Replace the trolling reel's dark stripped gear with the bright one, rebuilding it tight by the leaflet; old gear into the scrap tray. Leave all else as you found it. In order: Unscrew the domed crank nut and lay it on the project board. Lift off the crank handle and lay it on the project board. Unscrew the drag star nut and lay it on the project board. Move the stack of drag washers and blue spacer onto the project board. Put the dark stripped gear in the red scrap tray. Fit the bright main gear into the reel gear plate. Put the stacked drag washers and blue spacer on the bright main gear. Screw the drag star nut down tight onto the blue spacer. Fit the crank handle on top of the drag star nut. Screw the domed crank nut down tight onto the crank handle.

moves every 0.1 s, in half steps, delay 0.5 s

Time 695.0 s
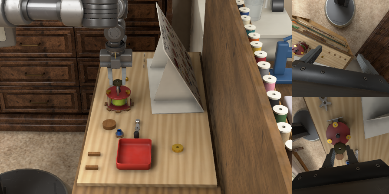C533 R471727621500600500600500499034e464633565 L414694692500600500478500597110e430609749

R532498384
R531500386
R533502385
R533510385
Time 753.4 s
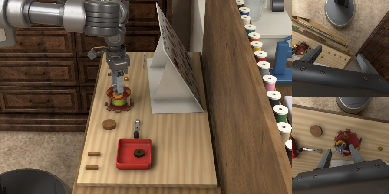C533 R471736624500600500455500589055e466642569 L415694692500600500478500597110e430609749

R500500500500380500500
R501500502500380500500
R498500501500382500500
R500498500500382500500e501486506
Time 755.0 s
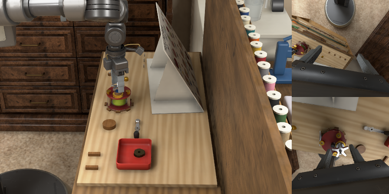C533 R471736623500600500557500418055e466632573 L415694692500600500478500597110e430609749

hold
hold
R500500500501504502500
R500500500500532500500
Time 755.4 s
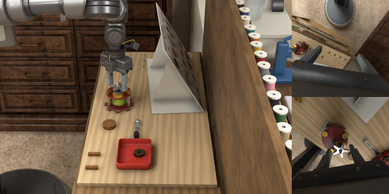C533 R471736623500600499581499441049e466632574 L415694692500600500478500597110e430609749

R500500500500564500500e500504496
R500500500502592499500
R500500500502606499500
R500500500500614500500e499510494
R500500500500616500500
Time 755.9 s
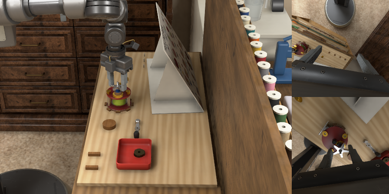C533 R471736623500600500579500439048e466632574 L415694692500600500478500597110e430609749

R500500500500616500500
R500500500500614500500e499512494
R500500500500616500500
R500500500500618500500
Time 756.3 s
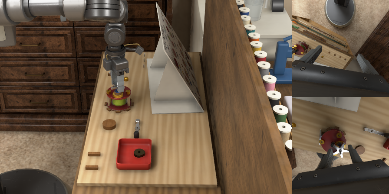C533 R471736624500600500525500403048e466634572 L415694692500600500478500597110e431609749

R500500500500616500500e499510494
R500500500500612500500
R500500500500594500500
R500500500500574500500
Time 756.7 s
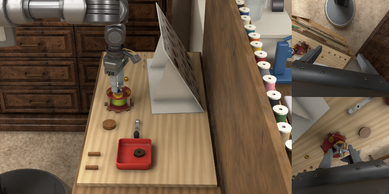C533 R471736624500600500447500415048e466636571 L415694692500600500478500597110e430609749

R500500500500562500500
R500500500500558500500e500500500
R500500500500558500500
R500500500500556500500
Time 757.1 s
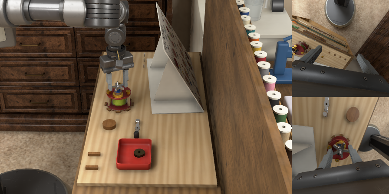C533 R471736624500600500402500478048e466639570 L415694692500600500478500597110e430609749

R500500500500536500500
R500500500500514500500
hold
hold
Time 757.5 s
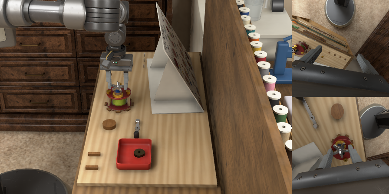C533 R471736624500600500403500522048e466640570 L415694692500600500478500597110e430609749

R500500500500502500510
R500500500500502500507
hold
hold
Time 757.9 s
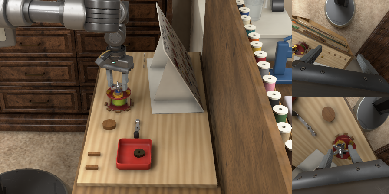C533 R471736624500600500409500542048e466640569 L415694692500600500478500597110e430609749

R500496500
R498480501
R497460499500496500473
R491444495499482498500
R483440490500464500500e488438488
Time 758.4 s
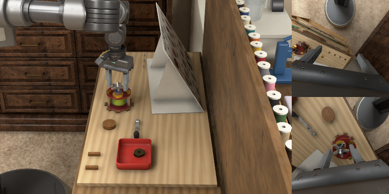C533 R471736624500600500410500543055e466641569 L415694692500600500478500597110e430609749

R460454474500434500500e482438479
R441474458500410500500e479460466
R438492446500394500500e477486451
R453498442500390500500e475498441
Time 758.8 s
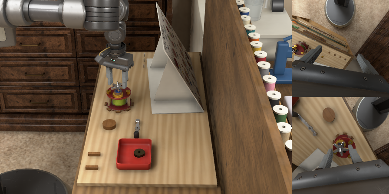C533 R470731623500600500409500541034e465636568 L415694692500600500478500597110e430609749

R485500439501386502500e470500441
R514500442498386501500
R536500452498388501500
R549500461500386500500
